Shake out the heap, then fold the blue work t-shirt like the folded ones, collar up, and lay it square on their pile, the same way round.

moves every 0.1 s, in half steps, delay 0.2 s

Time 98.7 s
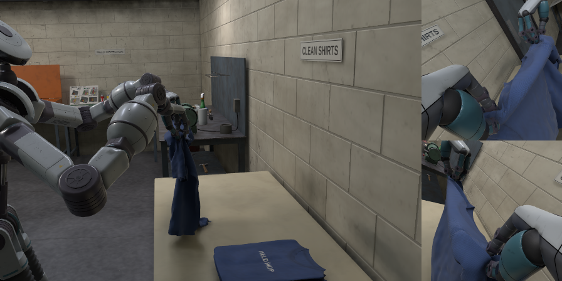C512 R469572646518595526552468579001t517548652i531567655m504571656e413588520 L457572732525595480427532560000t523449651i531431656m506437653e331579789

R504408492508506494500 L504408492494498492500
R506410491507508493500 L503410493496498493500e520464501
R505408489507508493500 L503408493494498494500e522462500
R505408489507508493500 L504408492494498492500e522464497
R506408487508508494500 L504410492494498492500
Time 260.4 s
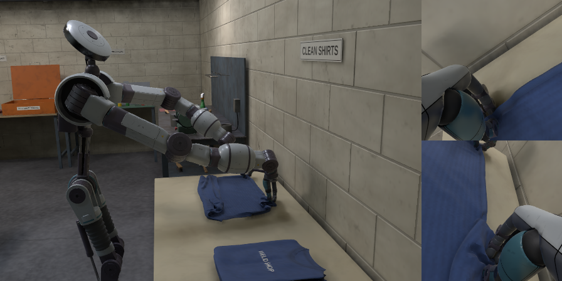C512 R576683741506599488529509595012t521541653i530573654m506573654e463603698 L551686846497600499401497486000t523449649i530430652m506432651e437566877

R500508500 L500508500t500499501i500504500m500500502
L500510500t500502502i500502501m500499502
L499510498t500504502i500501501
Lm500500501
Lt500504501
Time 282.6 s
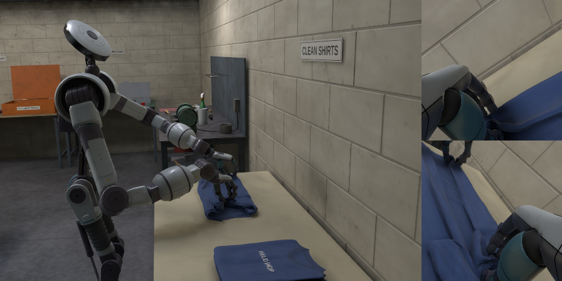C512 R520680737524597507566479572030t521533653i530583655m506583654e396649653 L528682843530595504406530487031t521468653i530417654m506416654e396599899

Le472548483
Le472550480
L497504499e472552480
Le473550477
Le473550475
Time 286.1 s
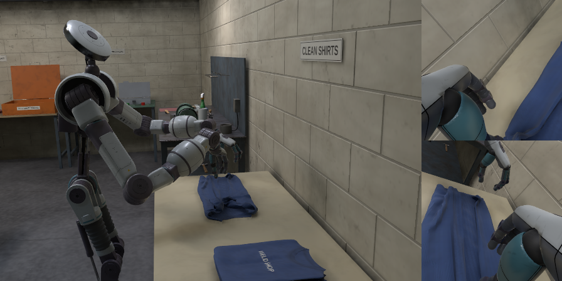C512 R508651766505600503543495590052t521522653i530594655m506595655e423639664 L528659847513599497411513545052t521478653i530406654m506406654e391611895

R470492592496488505500 L504492507501526504500
R469496590497488507500 L504494507501526504500
R470496585499486506500e520502566 L504494507502526503500
R471496579498486504500 L503494508502526503500
R475498577499486503500 L504494507503526505500
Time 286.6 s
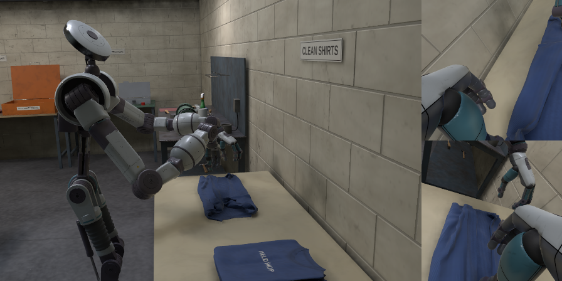C512 R501650787501600500533499594052t521522653i530594655m506595655e430639680 L529657848509599496422510562052t521478653i530406654m506406654e396607894

R475500574501486502500 L503496508503526505500
R480504574500486500500 L506494508502526503500
R481506573500488500500e530478530 L504498509502526503500
R482508574500488500500e533474528 L506496508503526505500
R487508571502488499500 L506498508503526505500
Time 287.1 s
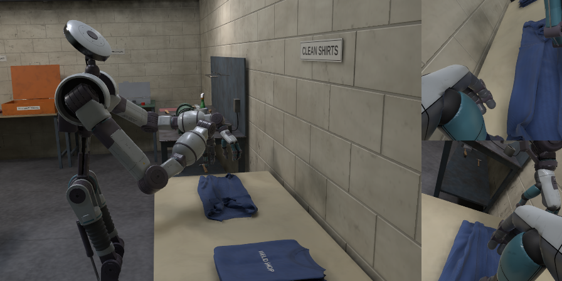C512 R494650808499600499521501598052t521522653i530594655m506595655e435637693 L530656851506600497441506580052t521478653i530406654m506406654e403605891

R487512571503486501500 L506498508503524505500
R490512567503488501500 L503500508501522504500
R492510560502490499500 L504498509502520503500
R493510555502490499500 L504500507502520503500
R493510548500492500500 L505500504502516503500
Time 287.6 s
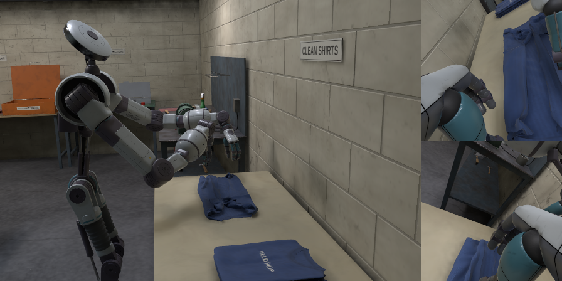C512 R492653825500600500510501599052t521522653i530594655m506595655e439634705 L531656853502600498458502591052t521478653i530406654m506406654e411602887

R495510539500494500500 L503498505502514503500e522484493
R495508532502494499500 L502498503502510503500
R497506524 L502498503501508502500
R498502518502496499500 L501500502501506502500
R499504513 L501500502500506500500
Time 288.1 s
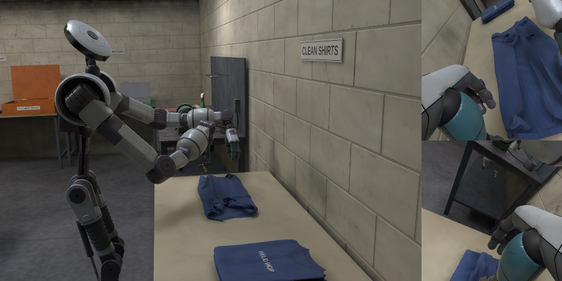C512 R491655833500600500505500600052t521522653i530594655m506595655e440632712 L531656854500600499467501594052t521478653i530406654m506406654e416599885

R500502507
R499502503
hold
hold
hold
R502510503498498501500 L499510498500502500500
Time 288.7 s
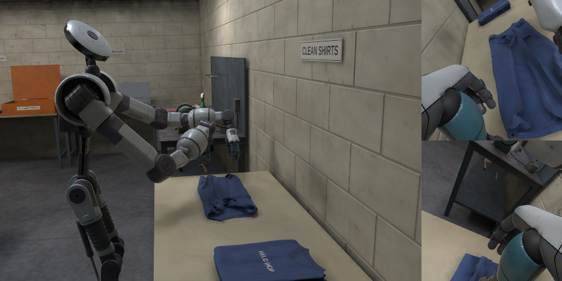C512 R490656835500600500504500600052t521522653i530594655m506595655e440632714 L531656854500600499469501595052t521478653i530406654m506406654e417599884

R503522508498494501500 L499524496500504500500
R504542517498490501500 L499544491497508499500
R506554523499488498500 L498558489496510498500
R505562526499488498500 L498566487496512498500
R505562526497488499500 L498568487496514498500
R504562524497486499500e504488528 L498566487496514498500
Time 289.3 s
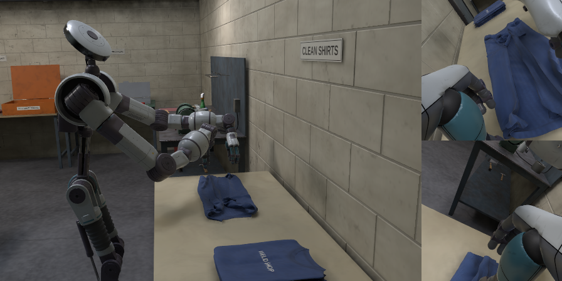C512 R491666839500600498496502600052t521522653i530594655m506595655e440631719 L531667852500600497476503597052t521478653i530406654m506406654e419603879

R506558523499486498500e518476519 L498564487497512499500
R506548516499490498500e523474509 L498552489497508499500
R505530511500494500500e518480505 L500534493497506499500
R502516506e507492503 L498516497
hold
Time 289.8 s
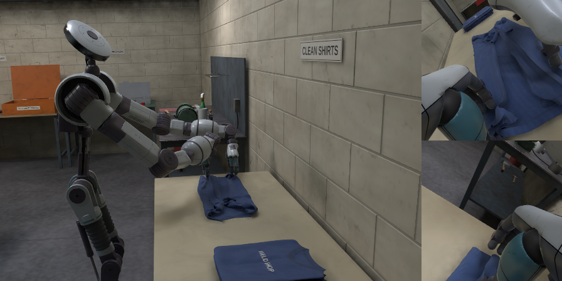C512 R493679844500600496487504599052t521522653i530594655m506595655e443627724 L531680849501600493485507599052t521478653i530406654m506406654e423607871

hold
L500500500
hold
R500502500 L502504499
R500506500 L500506500
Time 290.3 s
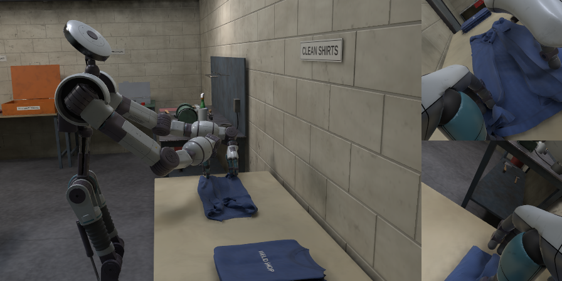C512 R493680844500600496486504599052t521522653i530594655m506595655e443626724 L531681849501600493486507599052t521478653i530406654m506406654e423607871

R500510500 L500510500
R499510498 L500510500
R500508500 L500510500
R500508500 L500508500
L499508498
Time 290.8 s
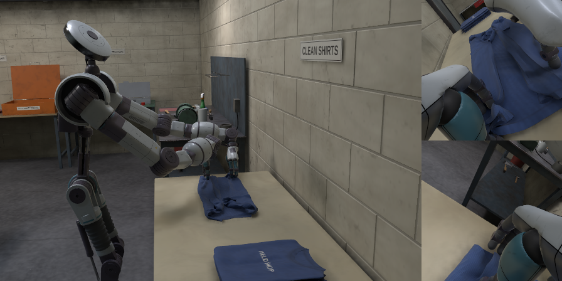C512 R493682844500600496486503599052t521522653i530594655m506595655e443627724 L531683849501600493486507599052t521478653i530406654m506406654e424607870

R500506500 L501506497
R500506500 L502506499
R500508500 L500508500
R500506500 L500508500
hold
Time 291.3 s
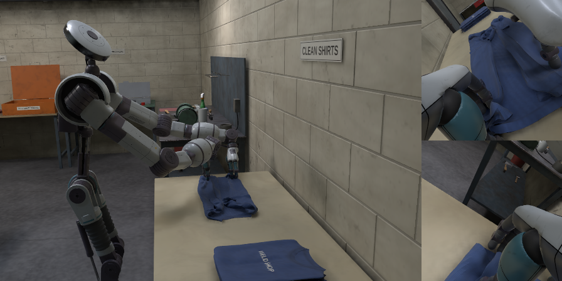C512 R493683844500600497486503599052t521522653i530594655m506595655e442627724 L531685849501600493486507599052t522478653i530406654m506406654e424607869

R500504500
hold
hold
hold
R503504501497500499500t502500501 L500506500500500500500
R503506501494500499500 L500506500503500501500
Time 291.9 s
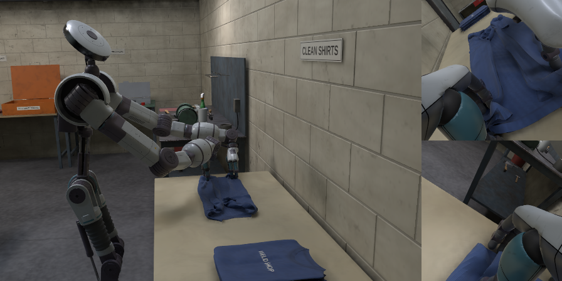C512 R492684844500600496486504599052t520522653i530594655m506595655e442627724 L531685849501600494486506599052t521478653i530406654m506406654e424607869

R502506503492500498500 L500506500504500499500
R501506502490500499500 L500506500504500499500
R500506500490500499500 L500504500503500501500
Rt501500500 Li500500501m500500501
L501506502
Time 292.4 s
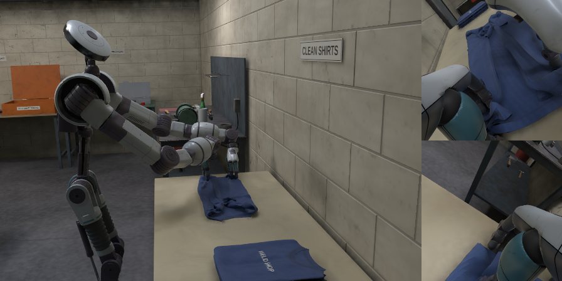C512 R492684844501599490486510598052t522522654i530594654m506594654e444625728 L531685849501600498486502599052t521478653i530406654m506406654e424608870

hold
R502506499i501501500
Rt500500499 Lm501500501
R502506499 Li500499500
Ri500501501
Ri500501501
hold
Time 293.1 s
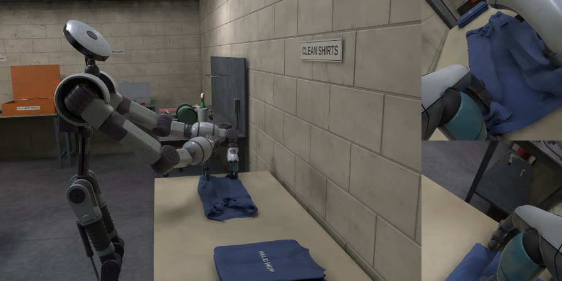C512 R492683844501599489486511598052t522522653i530594654m506594654e444625728 L531685849501600497486503599052t521478653i530406655m506406655e424607870

Lm500499500
Rt500501500i500498500m500498500 Lt500498500i500502500m500502500
R502506499500500500500t500504500i500495500m500495500 Lt500495500i500506500m499506500
R501506497502500499500t500506500i500493500m500494500 L500506500498500501500t500493500i500508500m499507500
Rt500509500i500490500m500492500 Lt500491500i500510500m500509500
Rt500510500i500489500m500490500 L499508503t500490500i500510500m500510500
R502506499t500510500i500494500m500489500 Lt500489500m500507500
Rt500509500i500494500m500495500 Lt500494500i500507500m500506500
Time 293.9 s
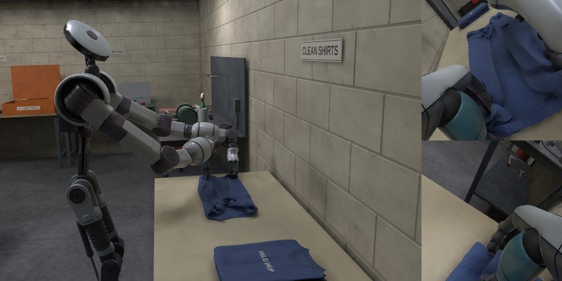C512 R492684844501600491486509599038t522528653i530586655m506587655e443626727 L531685849501600496486504599037t521472653i530415655m506414655e424607869

Rt500503500i500496500m500496500 Lt500496500m500505500
R502506499t500503500 Lt500500499i500503499m500501499
R502508499t499500500m500499500 Lt501487497i500510497m500505499
Rt501512497i500491497m500496498 L499506503t502476493i499517494m500508497
Rt502524493i500484495m500492497 L499506503t502475492i499518494m501509497
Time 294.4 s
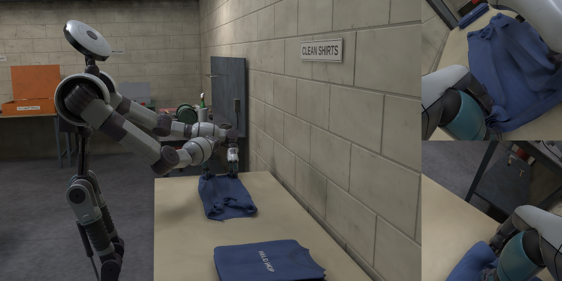C512 R492684844501600490486510599023t522535653i530578655m506578655e443625727 L531685849501600496486504599020t522462653i530423654m506421654e424607869

R502506499t503531489i499480493m500490496 Lt502479492i499515495m501508497
Rt503528489i499483493m500491496 L501506502t503477490i500517493m501507497
Rt503525490i499483493m500492497 Lt503477490i500518493m500506498
R502506499 L500508500t503476489i500519492m500506498
Rt504525490i500482493m501492498 Lt503475489i500520492
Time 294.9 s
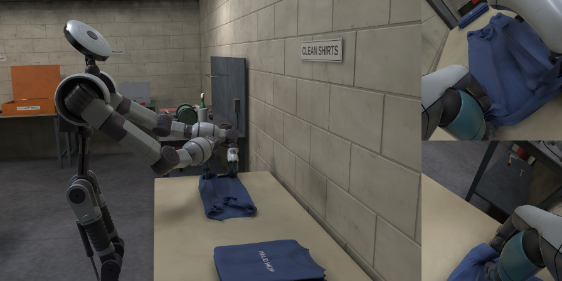C512 R493684844501599490486510598004t522547650i529570653m506571652e443625727 L531685849500600496486504599002t522451650i529429653m507429651e424607869

R500508500t504526489i500481492 Lm500506498
Ri500480492m501491497 Lm500506498
Rt504527489 Lt502474489i498520492m500506498
Ri501480492m500491496 Li497520492m500506498
Ri501479492 Lt502473489
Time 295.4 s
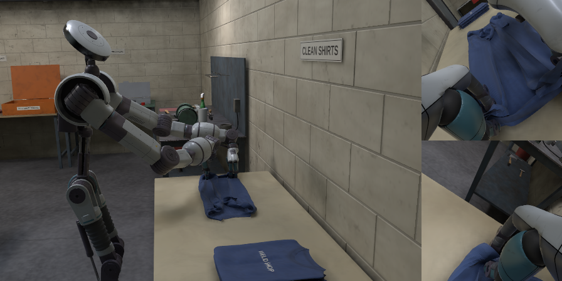C512 R492684844501600490486510599002t521547651i528570653m506570653e443625727 L531685849501600496486504599001t523452651i532430653m506431652e424607869

Rt504528488m500491496 Li497521491m500507497
R502506499m501490496 Lt503472488
Rt504529488i500479491 Li500522491m501507497
hold
Ri501478491m500490496
Rt504530487 Li497522491
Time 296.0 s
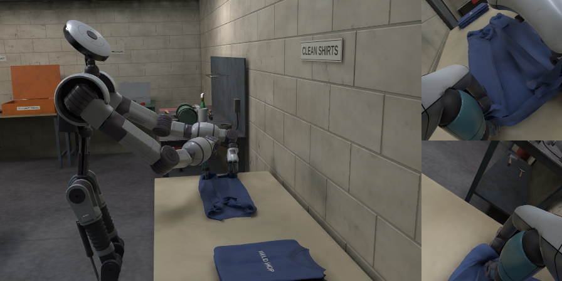C512 R492684844501600490486510599002t521547652i527569654m506569653e443625727 L531685849500600496486504599000t523452651i532430654m506432652e424607869

Rt504530487 Lt502471487m500507497
Rt503531487
Li499523490
Rm501489496 Lm501507497
Ri496479490m501489495
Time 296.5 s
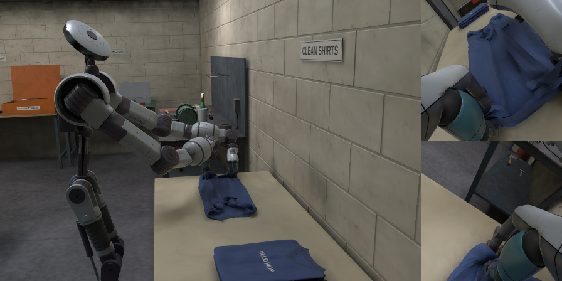C512 R492684844502600490486510599002t523547652i533568654m505569654e443625727 L530685849500600496486504599000t521452651i527430654m506433652e424608869

hold
Rt503532486 Lt506470487
Ri494480491m501488495
hold
R501504497501500502500 L502504499
R501498494i495479490e510494486 L502498499
R503486491503500501500e521484474 L503486493502500499500
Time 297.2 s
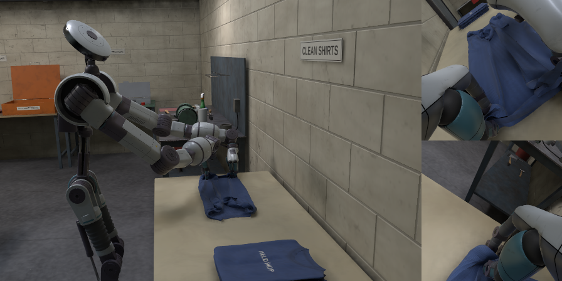C512 R492684844501600491486510599001t522546652i534567654m506568654e443625727 L531685849500600496486504599000t520452651i525430654m506433652e424608869

R504472485504500499500e521484467 L502470489503502501500
R503454479506500501500i499478490e514490464 L502452482504502499500
R499446474507500503500e509498460 L502444477506500501500
R500442471508500504500e508498458 L501442473506500501500
R502444467507502503500 L503442469
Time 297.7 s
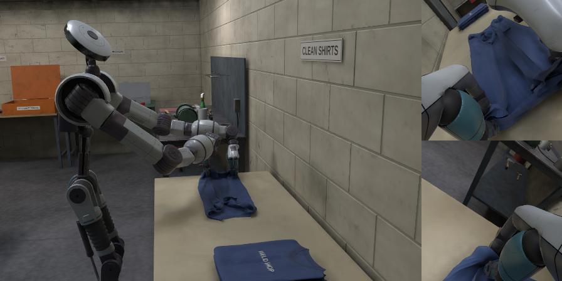C512 R493673840501600495486505599001t519546652i525568654m506568654e448623719 L531675845500600500486500599000t520452651i525430654m506433652e423606873

R504446466507502503500 L504444466503500501500
R503448462507500503500 L504446463504500502500
R502448460507500503500 L504448459504500502500
R503448457506500501500 L504444456504500502500
R503450455506500501500 L503448455504500502500
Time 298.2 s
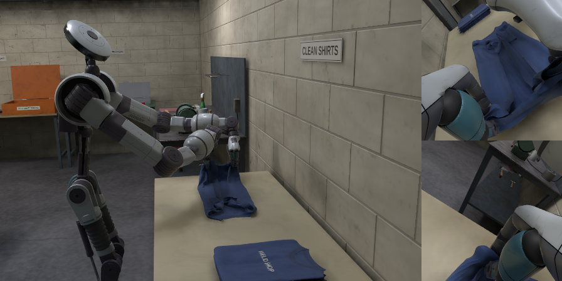C512 R494661832500600501486499599001t519546652i525568654m506568654e450622707 L532661837500600503486497599000t520452651i525430654m506433652e423602875

R502452453507500503500 L503450455506500501500
R504454449507500503500 L504452452
R503456447 L505452446503500501500
R502462453504500502500 L504460452503500501500e518484491
R502470460504500502500 L504470459503500501500e516484492
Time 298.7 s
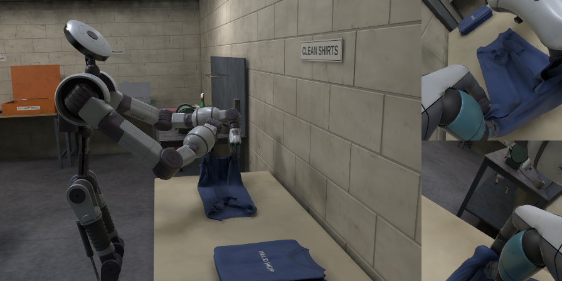C512 R495648820499600506486494599001t519546652i525568654m506568654e450622695 L533648825500600507486493599000t520452652i525430654m506433652e427599873

R503482472 L503480472
R503488483501498502500 L502488482501500502500
R500494493 L500496493
hold
hold
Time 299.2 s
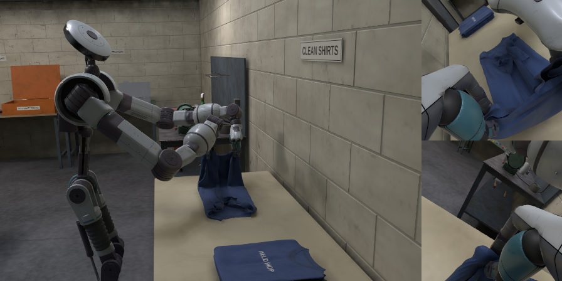C512 R495643813499600508486491599001t519546652i525568654m506568654e450621689 L534643818499600509486491599000t520452652i525430654m506433652e430596871

R500502500
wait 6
B500497500
B500492500
B500486500
B500481500
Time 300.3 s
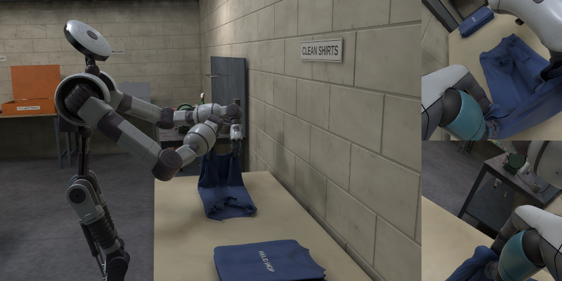C512 R495643813498600508486492599001t519546652i525568654m506568654e450621688 L534643818499600509486491599000t520452652i525430654m506433652e430597870

B501477500
B501473500
B500469500
B500466500
B500464500
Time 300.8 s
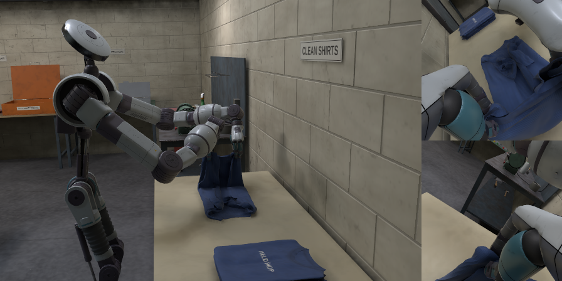C512 R497643802498600508486492599001t519546652i525568654m506568654e452621676 L536643807499600509486491599000t520452652i525430654m506433652e432597858

B500462500
B500461500
B500460500
B500460500
B500461500
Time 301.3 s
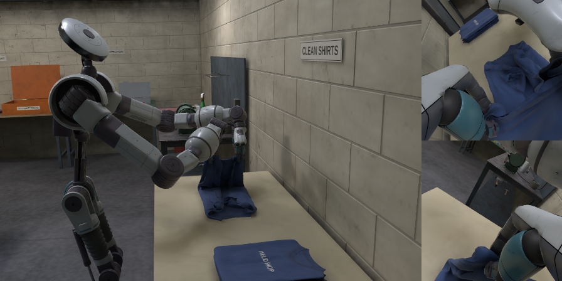C512 R499643783498600508486492599001t519546652i525568654m506568654e455621657 L538643788499600509486491599000t520452652i525430654m506433652e434597839

B501462500
B501464500
B500466500
B500470500
B500473500
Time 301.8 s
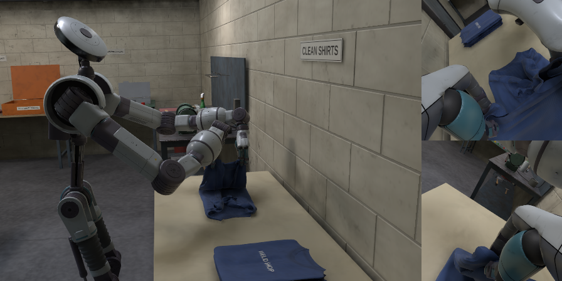C512 R502643764498600508486491599001t519546652i525568654m506568654e458621638 L541643769499600509486491599000t520452652i525430654m506433652e437596821

B500478500
B500482500
B500487500
B500492500
hold
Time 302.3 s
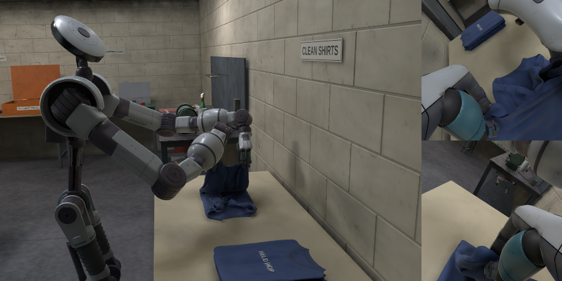C512 R504643752498600508486491599001t519546652i525568654m506568654e459621627 L543643757499600509486491599000t520452652i525430654m506433652e439597810

hold
hold
hold
hold
hold
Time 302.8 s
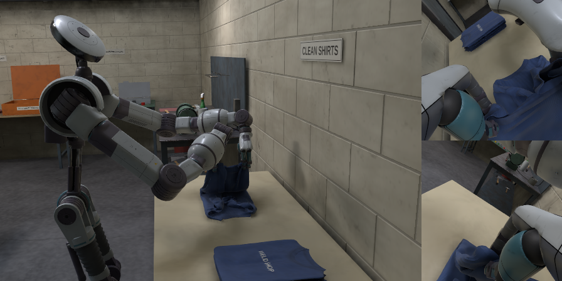C512 R504643751498600508486492599001t519546652i525568654m506568654e459621627 L543643756499600509486491599000t520452652i525430654m506433652e439597809

hold
hold
hold
R501504494 L501504494
R501510487503500501500 L501510487503500501500
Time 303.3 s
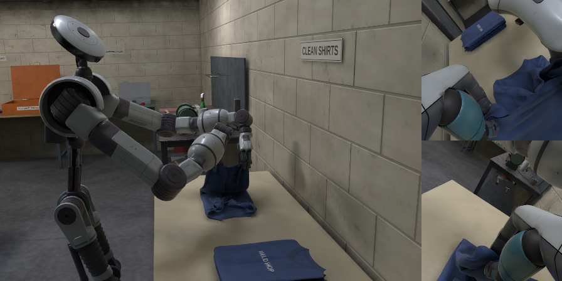C512 R504643751498600508486492599001t519546652i525568654m506568654e459621627 L543643756499600509486491599000t520452652i525430654m506433652e439597809

R501520473507500500500 L503520472507500500500
R503528462510500501500 L505528461510500501500
R506536451513500501500 L506536448513500501500
R507540445514500503500 L507540445514500503500
R504544442514500503500 L507542442514500503500
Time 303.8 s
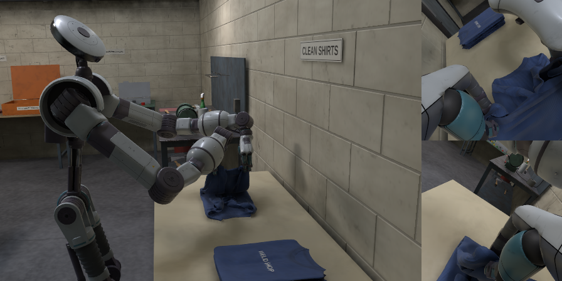C512 R504647745498599513486487598001t519546652i525568654m506568654e454625619 L543647750498599514486486598000t520452652i525430654m506433652e441598804

R506544443514502503500 L506542443513500501500
R504544445514502503500 L507542442514500500500
R506544443516500502500 L506544443514500500500
R504544442514500500500 L507542442513500501500m500507497
R506544443513500501500 L506542443513500501500
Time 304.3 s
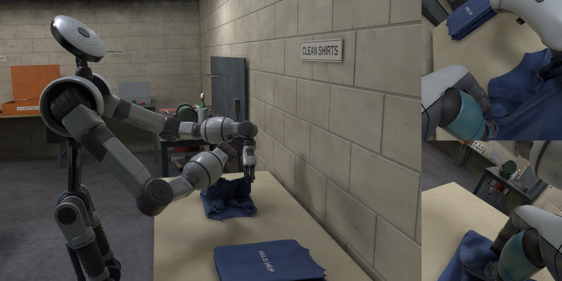C512 R506658732496597525487474596001t519546652i525568654m506568655e444632607 L545658736496597526487474596000t520452652i525430654m506433652e447600792

R504542449511500502500 L505540446513502501500
R504534456511500502500 L503534455512502499500
R502524470508502502500 L503524469507500500500
R501516480 L502516482504500499500
L502506492
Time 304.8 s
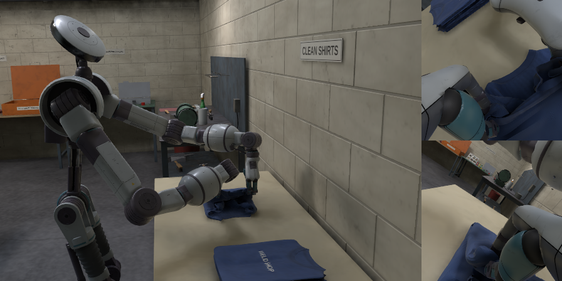C512 R507668719495593536487464592001t519547652i525568654m506568655e435636600 L546668724495593536488464592000t520452652i525431654m506434652e452601780

R501504497500500500500
R500500500
hold
hold
hold
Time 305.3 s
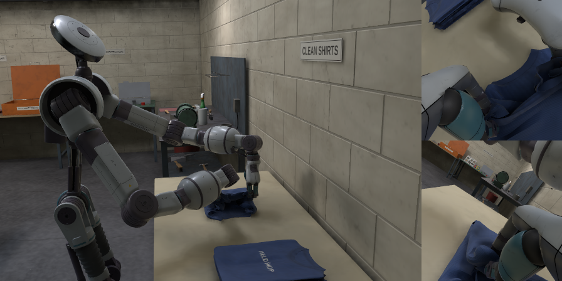C512 R507669717495593537488463592001t519547652i525568654m506568655e434636599 L547669722495593537487463592000t520452652i525431654m506434652e452602779

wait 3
R499504496 L501502494501500502500
R501506490503500501500 L502506489503500501500
R502512482506500501500 L502512482506500501500
R504516473508500502500 L502516477507500500500e512494478
R503520472 L503518472507500500500
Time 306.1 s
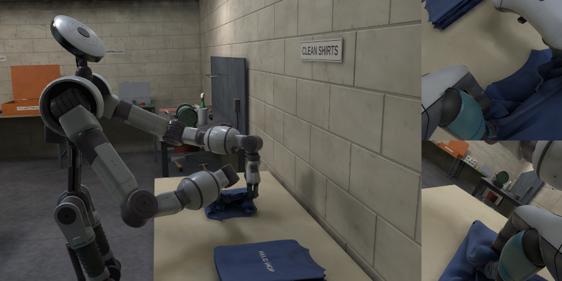C512 R507670716495592538488462592001t519547652i525568654m506568655e433637598 L547670721495592538488462592000t520452652i525431654m506434652e453601777

R502520470506498501500 L504518473506500501500
R503518472506498501500 L502518474506500501500
R503518472508500502500 L502516474506500501500
R503514479 L503514479506500501500
R502512484503500501500 L501510487504500499500
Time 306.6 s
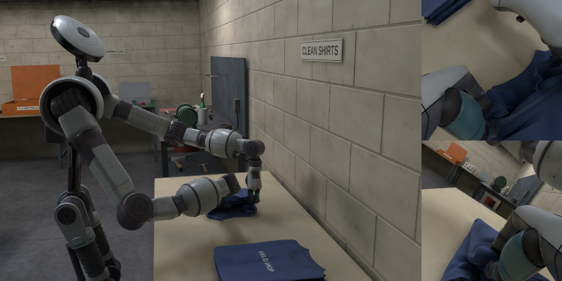C512 R508675709494590544487456589001t519547652i525568654m506568655e429638596 L547675714494590543488456589000t520453652i525431654m506434652e456601769

R502504492 L501504494
hold
Li504523491
hold
R500500500 Lt505469486i501523490
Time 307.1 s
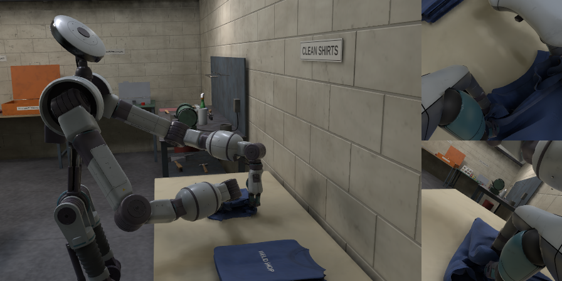C512 R509676707493589545488454588001t519547652i525568654m506568655e428639595 L548676713494589545488454588000t521453652i528431654m506434652e456601766

Lt503469487m501507497
Li492520491
L500500500t503470487i490518492
Lm500508496
Lt503470486i489518492
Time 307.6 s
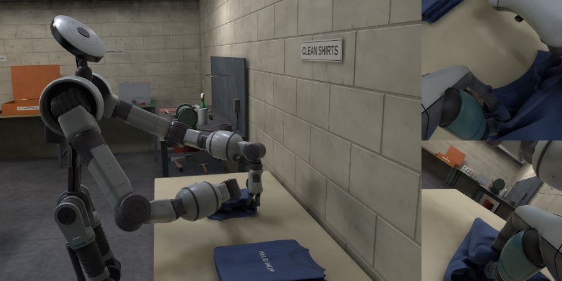C512 R509676707493589545488455588001t519547652i525568654m506568655e428639595 L548676713494589545488454588000t523450652i540435654m506434653e456601766

Li493521490
Li494523490
Lm501509496
Li500524489m502510496
Lt507470486
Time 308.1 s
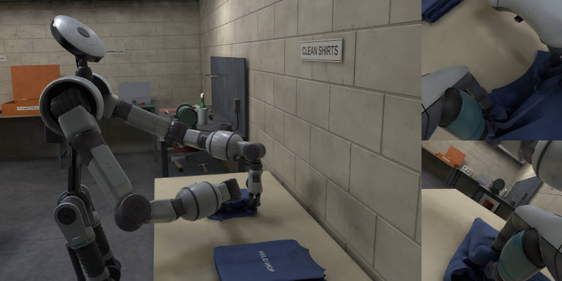C512 R509676707493589545488455588001t519547652i525568654m506568655e428639595 L548676712494589545488454588000t518449651i531433655m505432653e456601766

Li494522490
hold
Lm501510496
Li497523489
Li498524489
